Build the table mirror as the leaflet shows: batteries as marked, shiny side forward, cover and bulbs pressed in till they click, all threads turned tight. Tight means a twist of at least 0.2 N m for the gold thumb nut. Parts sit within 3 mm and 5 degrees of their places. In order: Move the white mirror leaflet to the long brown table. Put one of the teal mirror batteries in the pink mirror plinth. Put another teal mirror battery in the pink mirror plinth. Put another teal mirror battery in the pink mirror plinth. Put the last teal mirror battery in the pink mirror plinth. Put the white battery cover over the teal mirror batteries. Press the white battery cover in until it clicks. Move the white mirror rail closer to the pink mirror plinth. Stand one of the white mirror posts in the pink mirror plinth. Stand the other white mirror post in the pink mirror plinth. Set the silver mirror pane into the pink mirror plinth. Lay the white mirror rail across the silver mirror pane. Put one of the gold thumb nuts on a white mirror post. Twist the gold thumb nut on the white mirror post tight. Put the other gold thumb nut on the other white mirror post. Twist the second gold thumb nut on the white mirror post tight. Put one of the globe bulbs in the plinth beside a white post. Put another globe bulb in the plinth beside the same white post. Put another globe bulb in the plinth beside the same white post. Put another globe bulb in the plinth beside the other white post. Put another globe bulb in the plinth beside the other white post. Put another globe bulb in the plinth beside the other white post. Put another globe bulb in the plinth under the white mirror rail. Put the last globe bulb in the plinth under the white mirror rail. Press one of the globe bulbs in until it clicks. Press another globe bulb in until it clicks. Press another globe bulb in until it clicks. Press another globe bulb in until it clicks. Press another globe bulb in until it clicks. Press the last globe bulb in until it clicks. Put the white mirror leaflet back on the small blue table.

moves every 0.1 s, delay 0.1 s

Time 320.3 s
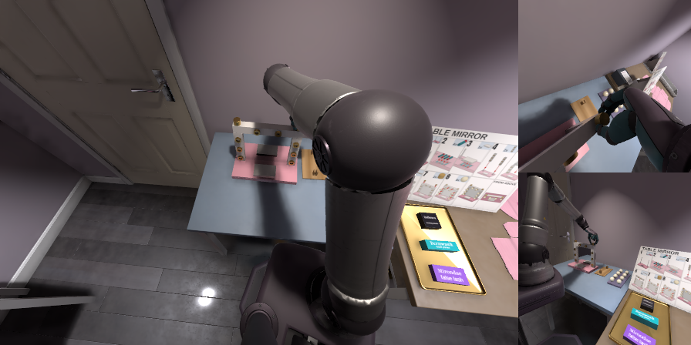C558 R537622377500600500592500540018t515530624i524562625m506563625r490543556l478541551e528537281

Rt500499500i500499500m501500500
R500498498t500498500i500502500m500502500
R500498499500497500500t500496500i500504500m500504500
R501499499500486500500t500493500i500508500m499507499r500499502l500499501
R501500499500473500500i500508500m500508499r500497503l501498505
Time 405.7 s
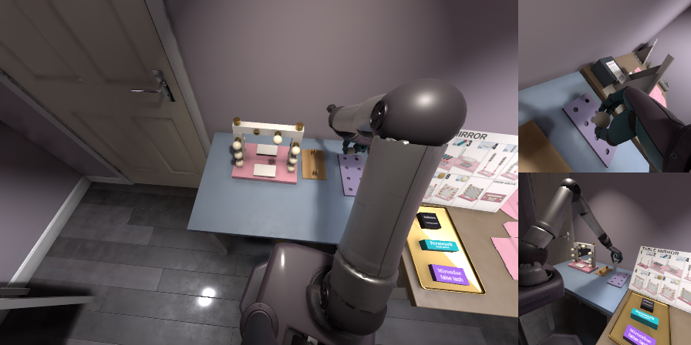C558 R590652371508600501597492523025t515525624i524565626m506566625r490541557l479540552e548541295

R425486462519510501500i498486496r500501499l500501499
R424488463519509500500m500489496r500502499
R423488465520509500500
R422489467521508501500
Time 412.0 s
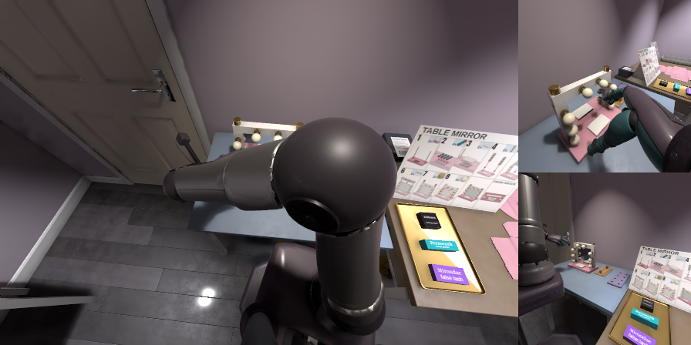C558 R479627344500583556590476536092t515493625i524600626m507601625r490540566l479540560e517537273

R464509520479461479500
R467514527480459480500
R470518532481459481500
R476524534481463481500
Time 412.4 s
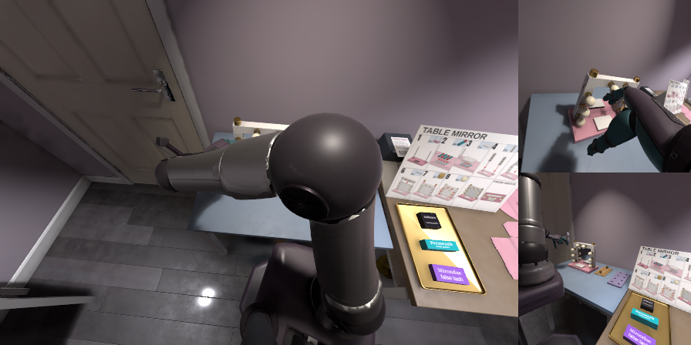C558 R468631350502594534559472576092t515493625i524600626m507601625r490540566l479539560e516539279

R482529536481469479500
R488535536480476475500
R493540536481483469500
R498544534482489462500e457558543
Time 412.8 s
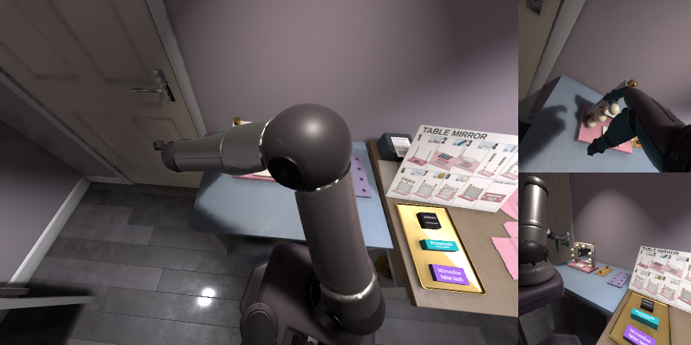C558 R462641361519597515523481596092t515493625i524600626m507601625r490540566l479539560e512548291

R501547531484494457500e446573538
R503546527486498456500
R505543523489500457500
R506539520491501459500
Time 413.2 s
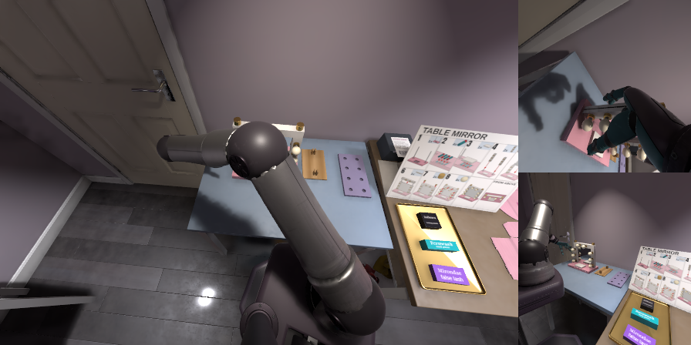C558 R463656371561579500510492599092t515493625i524600626m507601625r490540566l479539560e494574303

R506536518492502461500
R509533515493502465500
R514530511494502470500
R519524506496501478500
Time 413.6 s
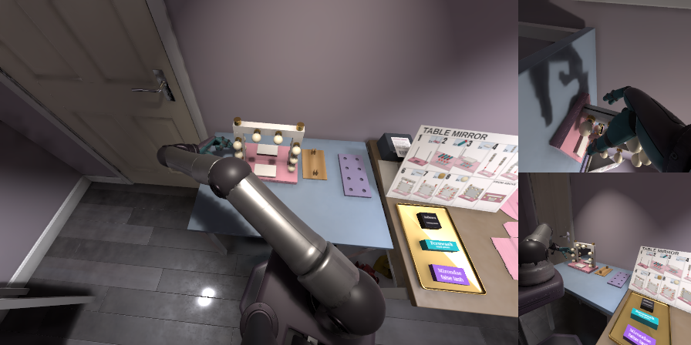C558 R467666377589546492510498599092t515493625i524600626m507601625r490540566l479539560e484606305

R524517502498501487500
R526512498499500494500
R528509496
R523507496t500504500i500496500m500495500
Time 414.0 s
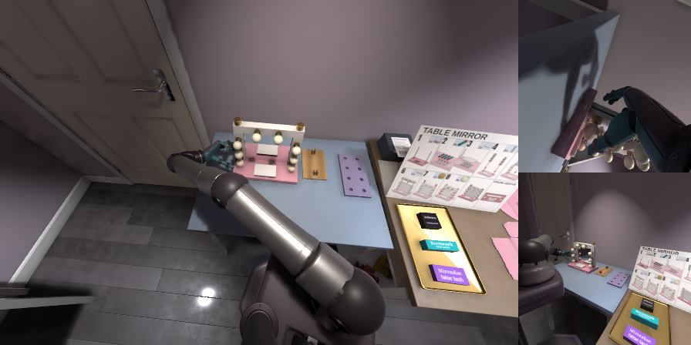C558 R475672378595531490511499599092t515493625i524600626m507601625r490540566l479539560e484609307

R515504497
Rt500504500m500495500
Rt500503500i500497500m500495500
Rt500504500m500495500
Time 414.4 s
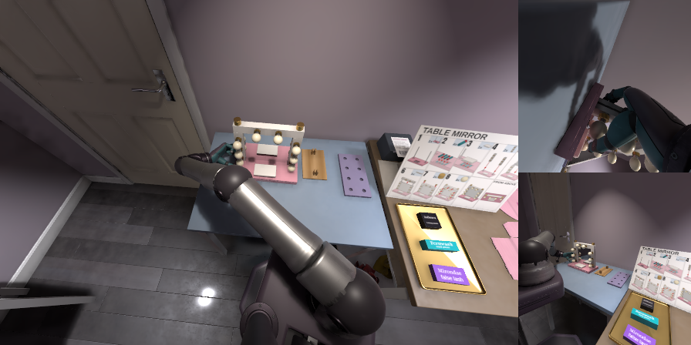C558 R479674377595531490511499599083t515497625i524596626m506595625r490540566l479539560e486606308

Ri500497500m500495500
Rt500503500i500498500m500495500
R501499499t500503500i500498500m500495500
Rt500499500i500498500m499500500
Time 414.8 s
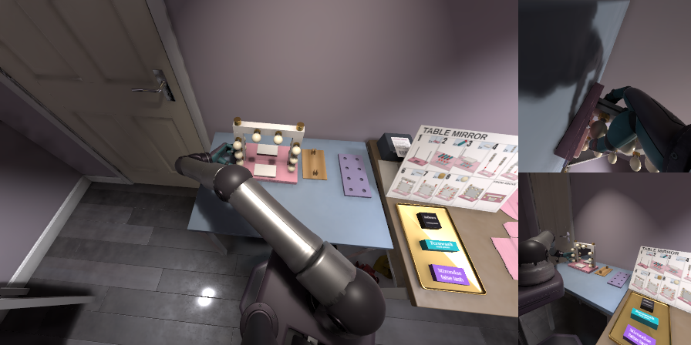C558 R479674377595531490511499599076t515501625i524593626m506590625r490540566l479539560e486606308

Ri500498500m500501500
Ri500498500
Ri500498500
Rt500499500i500498500
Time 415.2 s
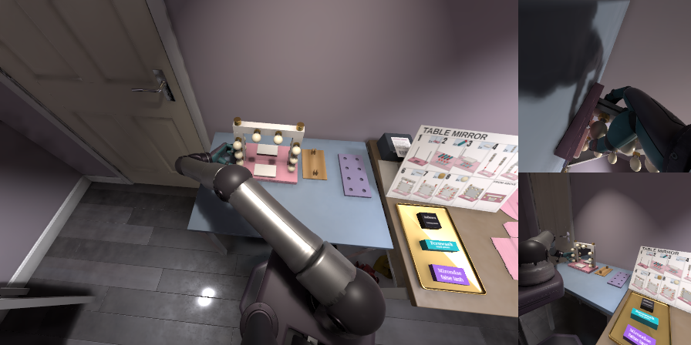C558 R479674378595531490511499599076t515499625i524590626m506591625r490540566l479539560e486606308

Ri500497500
Rt500503501i500501500m500498500
Rt501515501i499495500m500493499r500500498l500501498
Rt501528499i499489500m500487498r500500497l501500497
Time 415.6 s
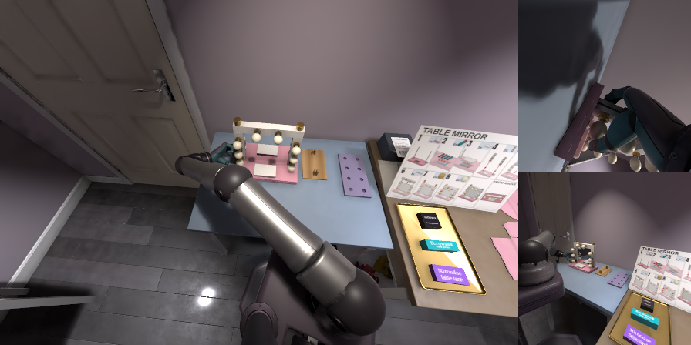C558 R479674377595531490511499599073t515501625i524590626m506590625r490540566l479539559e486606308

Rt502535496i499483499m500483497r500500497l501500497
Rt503533497r500500497l501501497
Rt503533496i499482499m499481497r500500497l501500498
Rt503534495i499482499m499481497r500500497l500500498
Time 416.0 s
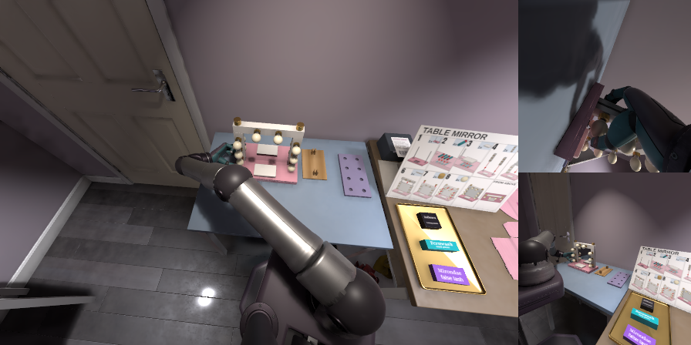C558 R479674378595531490511500599068t514505625i524588626m507588625r490540562l479540555e486606308

Rt503535495m499481497r500500497l500500498
R501498498l500500498
Rr500501497l500501498
Rt504535495l500501498
Ri498482499
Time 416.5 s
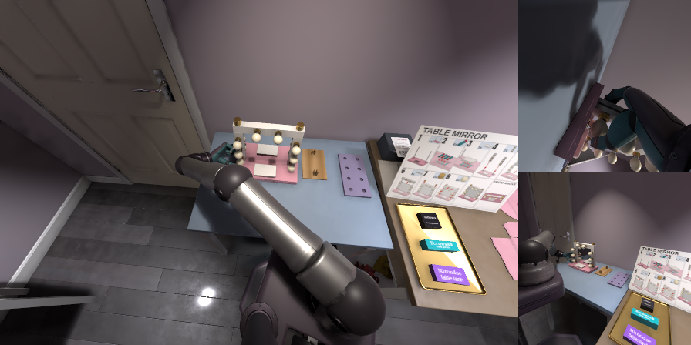C558 R479674377595531490511500599068t514505625i524588626m506588625r490541558l479540553e486605308

R500498499r499501499l500501499
Rr499501499l500501499
hold
Rr500501499
Rr500502499
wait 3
Rt502525498i499487499m499487498
Rt501507500i500496500m500496500
Rt500499500i500501500m500501500
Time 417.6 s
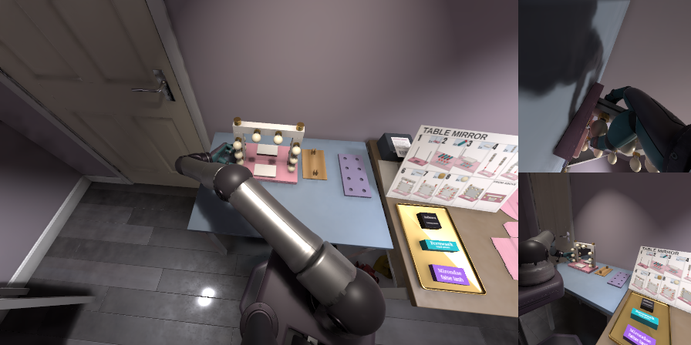C558 R479674377595531490511500599068t515504625i524588625m506588625r490543556l478542551e486606308

R499498498t500497500i500504500m500503500
Rt500495500i500506500m500506500
Rt501490500i499508500m500513500r500500503l500499501
Rt501492500i500508500m500510500r500498506l501498505
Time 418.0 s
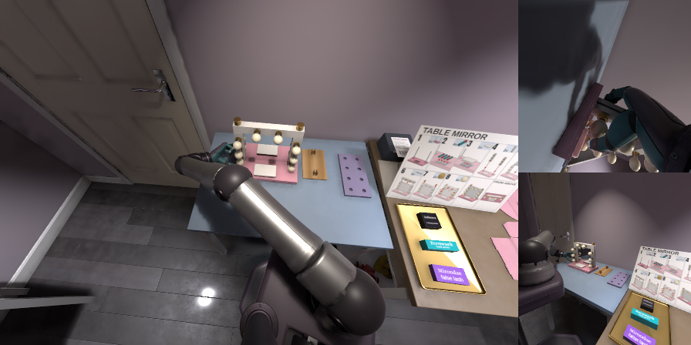C558 R479673377595531490511500599076t514501625i524592626m507592625r490543556l478542551e486606308

Rm500505500r500496505l500498504
R501494499500500499500r500498505
R501485499500500497500r500501503l501499503
R501475499500500495500r500501503l501499503e496493496
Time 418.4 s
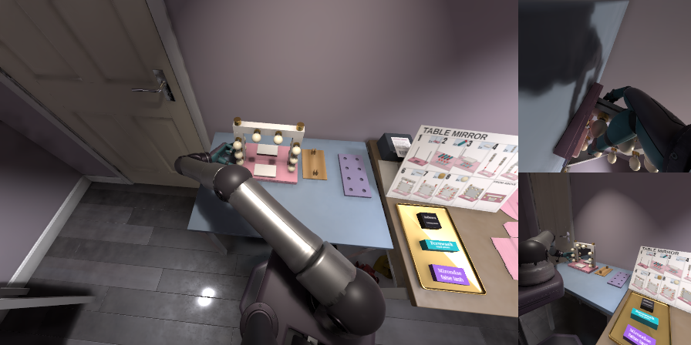C558 R479673377595530490511500599092t515493625i524600625m507601625r490540562l478539555e486605307

R500470499499500494500r500500502e497490494
R500469498499500494500l500500502e495490494
R500471498499500494500r500499501
R501478498500500495500t500504500i500495500m500495500r500499501l500501502
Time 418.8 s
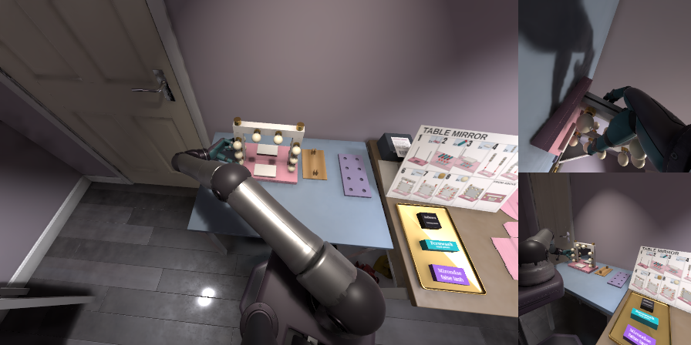C558 R479663377596524490511500599092t515493625i524600625m507601625r490541565l479538558e485601306

hold
R502494499i500496500m500495500
Rt500503500i500496500m500495500
Rt500504500i500496500m500495500
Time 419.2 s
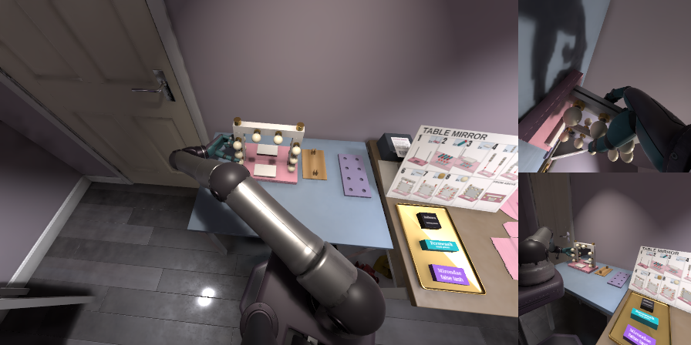C558 R479659377597521490511499599083t515497625i524595626m507595625r490540566l478539560e485600305

Ri500496500m500495500
Rt500503500i500496500m500495500
Rt500503500i500496500m500495500
Rt500498500i500501500m499500500
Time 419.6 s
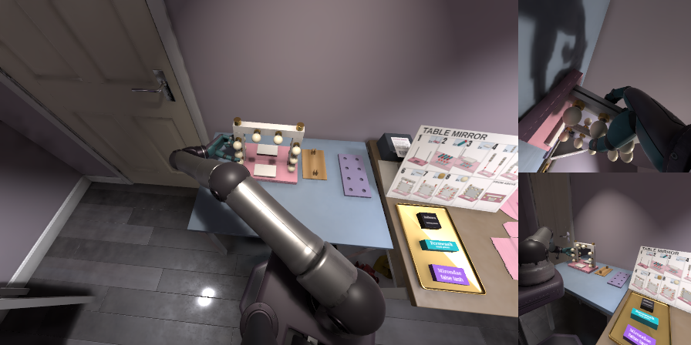C558 R479659377597521490511499599075t515501625i524590626m507590625r490540566l478539560e485600305

Rt500508500i500497500m500496499l500500499
Rt501521500i499491500m500490499r500500497l501500497
Rt502535498i499483500m500483498
Rt503535496i499482499m499482497r500500497
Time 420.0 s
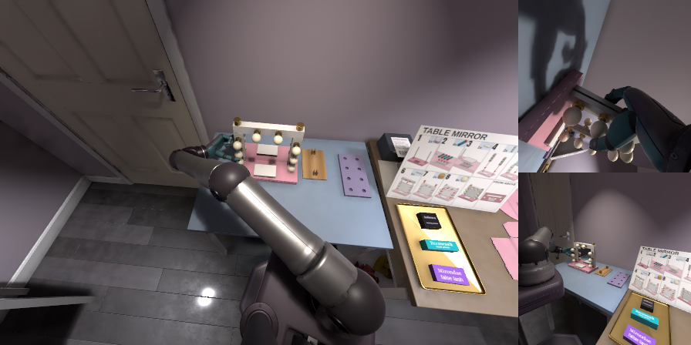C558 R479659377597521490511499599070t514504625i524589625m507589625r490540564l479539558e485600305

Rt503536495i499480499m499480497r500500497l501500497
Rr500500497
Rr500500497
Rr500500497l500500498
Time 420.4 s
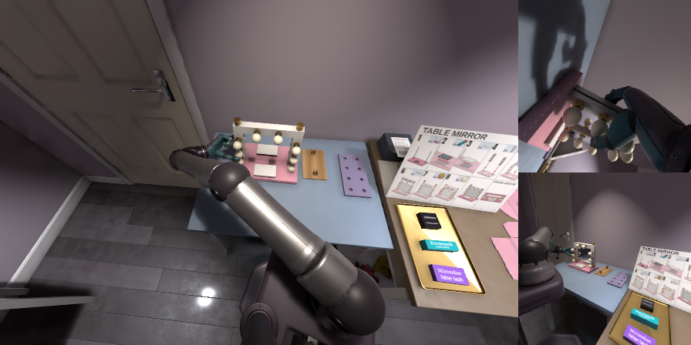C558 R479659377597521490511499599068t515505625i524588626m506588625r490540560l479539555e485600305

Rl500500498
Rr500501498l500500498
Rr500501498l500501498
Rt502522499i499488500m500488499r500501499l500501499
R500498498t500504500i500498500m500498500r500499501l500500501
Rt500498500i500502500m500502500
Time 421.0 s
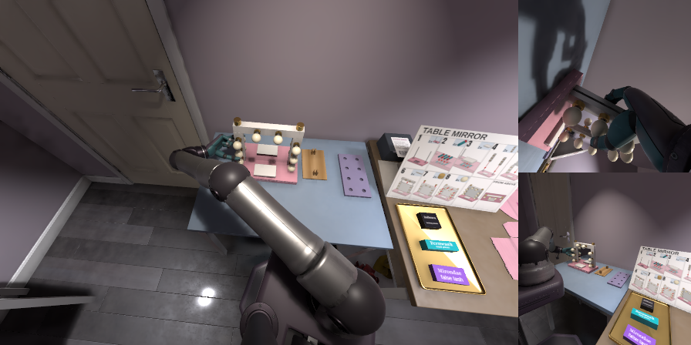C558 R479659377597521490511499599069t515504625i524589626m506589625r491540558l479540552e485600305

Rt500496500i500504500m500504500
R500499499t501492500i500508500m500509500r500500501l500500501
R500499499t501490500i500511500m500512500r500500504l500499504
Rt500493500i500507500m500508500r500500503
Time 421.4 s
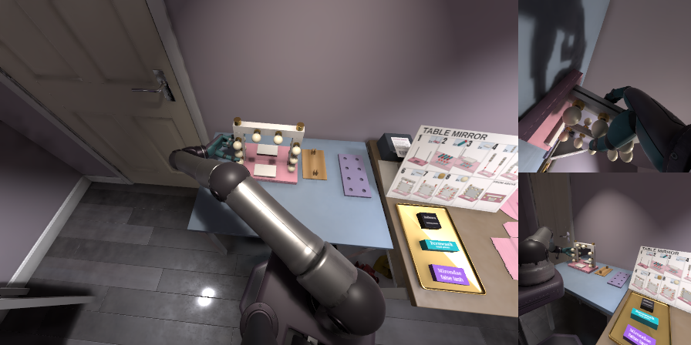C558 R479659377597521490511499599082t515498625i524595626m506596625r491539559l478540554e485600305

Rm500503500l500500504
R501498499m500499500r500500502
R501491499l501500502
R501481499r500500502
